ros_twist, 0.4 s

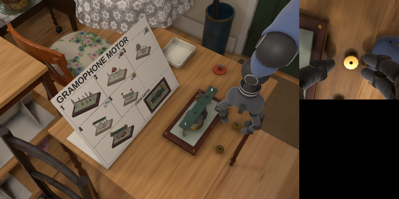R 520 -117 32, 0 0 -100, -96 -29 1, 48, tips 0 -37 176, 15 34 178, -15 33 178. Base. Camera 361 431 882, 42 -40 -81, -73 -69 -4

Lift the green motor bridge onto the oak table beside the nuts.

twist: {linear: {x: 0.001, y: 0.002, z: 0.182}, angular: {x: -0.01, y: -0.01, z: -0.08}}
gripper: {position: 0.045}
thumb: {thumb_x: 0.000, thumb_y: 0.000, thumb_z: 0.000}
index: {index_x: 0.000, index_y: 0.000, index_z: 0.000}
middle: {middle_x: 0.000, middle_y: 0.000, middle_z: 0.000}
cmd_vel: {linear: {x: 0.000, y: 0.000}, angular: {z: 0.000}}
